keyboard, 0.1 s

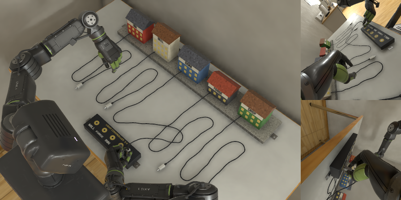R -101 1278 634, 60 42 68, -75 1 66, 0, tips 15 36 124, 16 58 126, 7 45 63, -10 43 56, -22 42 51. L -176 1195 971, 2 100 2, -71 0 70, 10, tips 15 -29 124, 15 -65 126, 6 -43 74, -10 -40 66, -22 -39 60. Base. Camera 1337, -1 83 56, 100 1 0

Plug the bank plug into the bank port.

R> d1 f1 x1
